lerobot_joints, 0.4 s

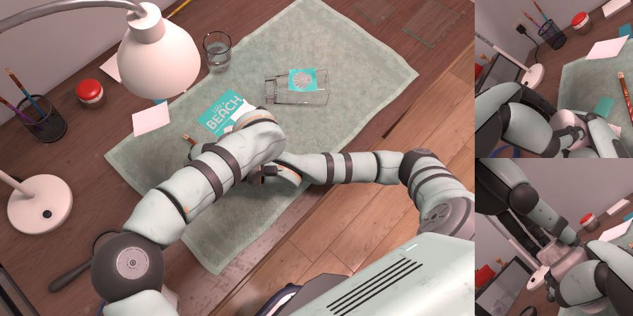R joints 26 44 -36 112 -147 4 -82, 501 -58 857, 8 100 0, 100 -8 -1, 0, tips 15 45 98, 17 52 103, 4 33 100. L joints 116 10 -89 77 118 -123 173, 500 -99 894, 0 0 -100, -76 -64 0, 24, tips 30 -22 103, 15 -61 105, 1 -55 104. Torso joints 167. Camera 236 84 1658, 28 -29 -92, -71 -71 0
{"right_j1.pos": 26.3, "right_j2.pos": 44.2, "right_j3.pos": -36.2, "right_j4.pos": 112.1, "right_j5.pos": -146.6, "right_j6.pos": 3.7, "right_j7.pos": -82.3, "right_grip.pos": 0, "right_thumb_x.pos": 14.9, "right_thumb_y.pos": 45.4, "right_thumb_z.pos": 97.7, "right_index_x.pos": 17.3, "right_index_y.pos": 51.9, "right_index_z.pos": 103.1, "right_middle_x.pos": 4.1, "right_middle_y.pos": 33.1, "right_middle_z.pos": 100.3, "left_j1.pos": 116.0, "left_j2.pos": 9.7, "left_j3.pos": -89.0, "left_j4.pos": 77.4, "left_j5.pos": 118.3, "left_j6.pos": -123.2, "left_j7.pos": 173.4, "left_grip.pos": 30, "left_thumb_x.pos": 29.6, "left_thumb_y.pos": -21.6, "left_thumb_z.pos": 103.0, "left_index_x.pos": 15.5, "left_index_y.pos": -61.4, "left_index_z.pos": 105.3, "left_middle_x.pos": 1.5, "left_middle_y.pos": -55.2, "left_middle_z.pos": 104.2, "t1.pos": 167.5}

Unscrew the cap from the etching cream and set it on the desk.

{"right_j1.pos": 25.7, "right_j2.pos": 43.4, "right_j3.pos": -35.6, "right_j4.pos": 112.5, "right_j5.pos": -147.5, "right_j6.pos": 4.5, "right_j7.pos": -83.0, "right_grip.pos": 0, "right_thumb_x.pos": 15.3, "right_thumb_y.pos": 70.9, "right_thumb_z.pos": 81.2, "right_index_x.pos": 17.2, "right_index_y.pos": 44.4, "right_index_z.pos": 100.9, "right_middle_x.pos": 6.0, "right_middle_y.pos": 19.7, "right_middle_z.pos": 91.2, "left_j1.pos": 116.1, "left_j2.pos": 9.6, "left_j3.pos": -89.1, "left_j4.pos": 77.3, "left_j5.pos": 118.4, "left_j6.pos": -123.3, "left_j7.pos": 173.3, "left_grip.pos": 15, "left_thumb_x.pos": 18.3, "left_thumb_y.pos": -66.0, "left_thumb_z.pos": 76.5, "left_index_x.pos": 16.7, "left_index_y.pos": -23.5, "left_index_z.pos": 85.9, "left_middle_x.pos": 3.6, "left_middle_y.pos": -42.1, "left_middle_z.pos": 98.1, "t1.pos": 167.5}
